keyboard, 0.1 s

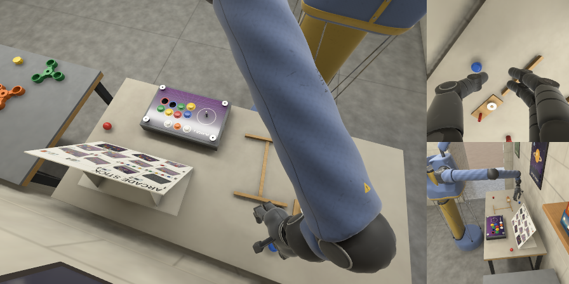R 163 646 -9, -1 100 4, -39 -4 92, 40, tips 0 -32 177, 15 31 178, -15 31 178. Base. Camera 765, -1 92 40, 100 1 0

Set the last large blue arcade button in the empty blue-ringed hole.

> d9 f8 s16
